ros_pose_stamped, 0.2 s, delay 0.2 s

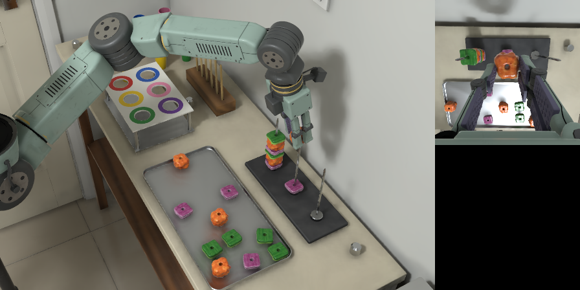R 841 -58 213, 24 5 -97, 20 -98 0, 34. Base. Camera 421 -857 1049, 21 68 -70, 95 -30 -1
pose: {position: {x: 0.8406, y: -0.0577, z: 0.2128}, orientation: {x: -0.988, y: -0.099, z: -0.121, w: 0.012}}
gripper: {position: 0.0335}
base: {forward: 0.0000, left: 0.0000, turn_left: 0.000}

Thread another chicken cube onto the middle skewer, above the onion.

pose: {position: {x: 0.8471, y: -0.0565, z: 0.2046}, orientation: {x: -0.988, y: -0.098, z: -0.123, w: 0.012}}
gripper: {position: 0.0318}
base: {forward: 0.0000, left: 0.0001, turn_left: 0.000}
